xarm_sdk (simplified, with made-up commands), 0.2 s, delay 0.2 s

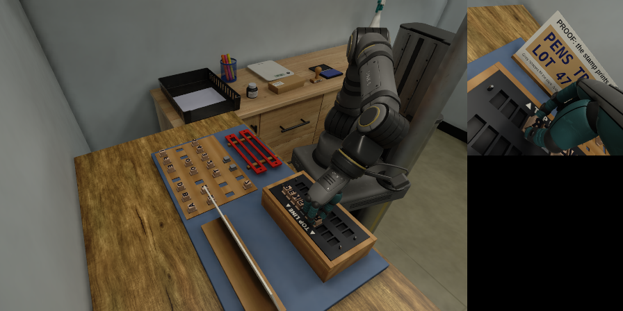R 355 336 97, 1 -2 -100, 98 18 0, 1, tips 17 26 104, 18 51 105, 4 28 69. Base. Camera 601 609 550, -19 -73 -65, -96 27 -1
arm.set_servo_cartesian([354.9, 336.4, 96.8, 179.8, 1.3, 100.6])
arm.set_gripper_position(7)
arm.move_thumb(17.1, 26.3, 104.4)
arm.move_index(17.6, 51.1, 105.4)
arm.move_middle(4.5, 28.1, 69.1)
base.move(0.0, 0.0, 0.0)

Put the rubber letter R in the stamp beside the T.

arm.set_servo_cartesian([354.9, 336.3, 96.8, 179.8, 1.4, 100.6])
arm.set_gripper_position(219)
arm.move_thumb(22.1, 14.8, 104.4)
arm.move_index(17.6, 62.3, 105.2)
arm.move_middle(4.5, 28.2, 69.1)
base.move(-0.1, 0.0, 0.0)
